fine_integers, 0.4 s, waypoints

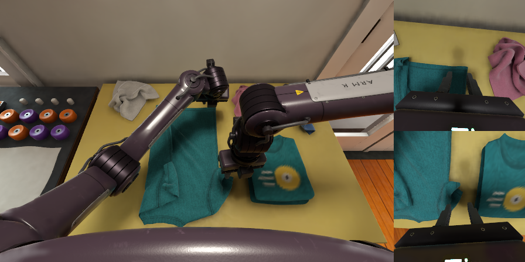R 334 -115 880, 0 0 -100, 16 -99 0, 39. L 637 -53 866, 46 0 -89, 0 -100 0, 35. Base. Head 0 56. Camera 126 -1 1419, 56 0 -83, 0 -100 0
33394,-11503,88016,-31303,-2545,57,3900,63743,-5304,86608,30518,-16,7369,3469,0,0,0,-4,9785

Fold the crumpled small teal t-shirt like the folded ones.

31441,-10886,81301,-31385,-937,-80,3600,65280,-7424,81474,30872,20,6029,3169,-3,19,-5,-4,9783
